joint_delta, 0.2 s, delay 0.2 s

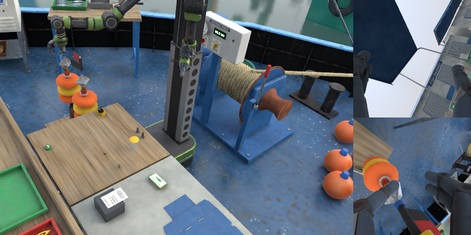R joints 17 44 54 0 -107 31, 714 -458 1116, 31 -43 -85, 60 -60 53, 42, tips 0 -30 145, 12 29 146, -12 29 147. L joints 44 -20 141 1 -35 -1, 403 523 1431, 59 55 58, 43 40 -81, 126, tips 0 75 145, 12 -74 147, -12 -74 147. Torso joints 838. Base. Camera 1382 1525 2178, -54 -56 -63, -77 64 10

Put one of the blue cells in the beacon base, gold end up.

R505560418673491807499t500500500i500500500m500500499 B500500500
